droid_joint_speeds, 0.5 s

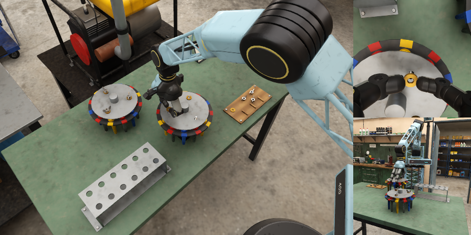R joints 4 49 -24 89 25 47 -2, 765 -245 175, 0 1 -100, 82 -57 0, 15, tips 0 -22 158, 30 101 173, 0 16 161, -30 102 173. Torso joints 649. Base. Camera 499 382 1036, 21 -56 -80, -94 -35 0

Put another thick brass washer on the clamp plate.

[0.01, 0.04, 0.02, 0.00, 0.01, -0.04, -0.01, 1.00, 0.000, 0.000, 0.000, 0.000, 0.000, 0.000, 0.000, 0.000, 0.000, 0.000, 0.000, 0.000, 0.000, 0.000, 0.000, 0.000]
